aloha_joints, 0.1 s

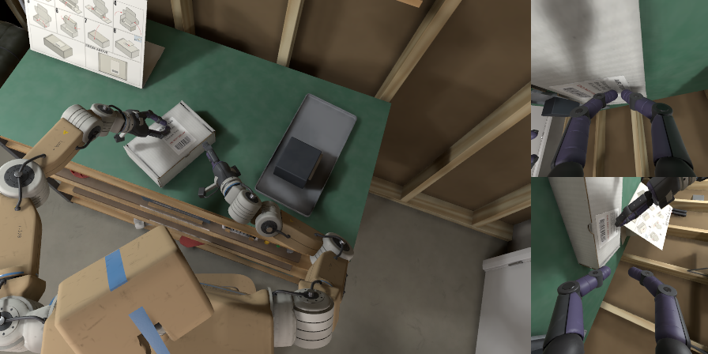R joints 36 28 -58 120 2 -58 40, 495 -56 163, 83 44 -36, 26 26 93, 25, tips 0 -21 146, 0 21 147. L joints 87 15 -102 50 -36 20 -15, 612 84 92, 34 -58 -74, 87 50 1, 4, tips 0 10 146, 0 -10 147. Torso joints 492. Base. Camera 2 -112 1230, 36 -10 -93, -2 -100 9
[1.526, 0.267, -1.782, 0.870, -0.631, 0.351, -0.260, 0.03, 0.000, 0.010, 0.146, 0.000, -0.010, 0.147, 0.626, 0.481, -1.010, 2.095, 0.026, -1.017, 0.696, 0.20, 0.000, -0.021, 0.146, 0.000, 0.021, 0.147, 0.492, 0.000, 0.000, 0.000]

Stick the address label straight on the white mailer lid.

[1.539, 0.269, -1.780, 0.880, -0.653, 0.352, -0.250, 0.10, 0.000, 0.019, 0.149, 0.000, -0.010, 0.147, 0.627, 0.481, -1.010, 2.096, 0.025, -1.019, 0.696, 0.20, 0.000, -0.020, 0.146, 0.000, 0.021, 0.147, 0.491, 0.000, 0.000, 0.000]
